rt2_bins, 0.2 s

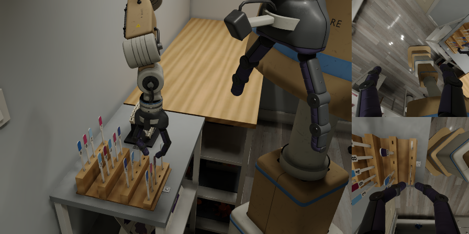R 341 -245 155, 1 1 -100, -70 71 0, 19, tips 0 -18 146, 0 17 146. L 369 179 536, 0 0 -100, 0 -100 0, 126, tips 0 75 146, 0 -74 147. Base. Camera 672 441 770, -43 -72 -54, -87 50 2

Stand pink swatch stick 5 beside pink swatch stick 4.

0 132 137 115 128 128 128 217 128 128 128 128 128 128 128 128 128 128 128 128 0 128 128 128 128 128 128 128 128 128
